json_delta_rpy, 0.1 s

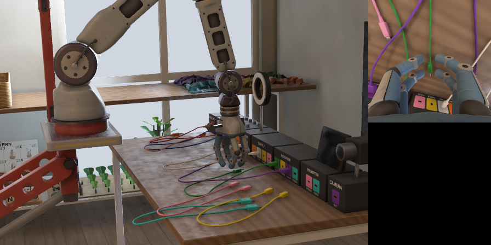R 707 -88 39, 2 0 -100, -37 93 0, 21, tips 19 -19 146, 18 19 147, -18 19 147, -18 -19 146. Base. Camera 85 -1744 527, 27 94 -20, 96 -28 -3

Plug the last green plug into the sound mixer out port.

{"arm": {"position": {"x": -0.2, "y": 0.0, "z": -5.9}, "rotation": {"roll": 0.0, "pitch": 0.2, "yaw": 0.0}, "grip": 0.14, "thumb": {"thumb_x": 0.0, "thumb_y": 3.0, "thumb_z": 0.0}, "index": {"index_x": 0.0, "index_y": -2.5, "index_z": 0.0}, "middle": {"middle_x": 0.0, "middle_y": -2.6, "middle_z": 0.0}, "ring": {"ring_x": 0.0, "ring_y": 3.1, "ring_z": 0.0}}}
